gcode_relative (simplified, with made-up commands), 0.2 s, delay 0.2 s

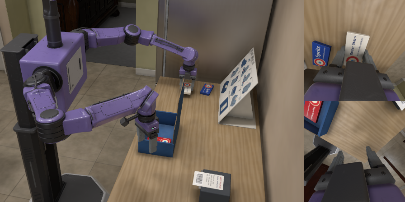R 498 -294 180, 3 1 -100, 66 -75 1, 72. L 635 412 40, 0 0 -100, -100 5 0, 54. Base. Camera 623 -1311 1031, -9 84 -54, 99 13 3

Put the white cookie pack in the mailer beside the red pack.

T2 G91 G1 X-16.4 Y-31.3 Z8.0 A0.1 B0.0 C8.3 S44.8
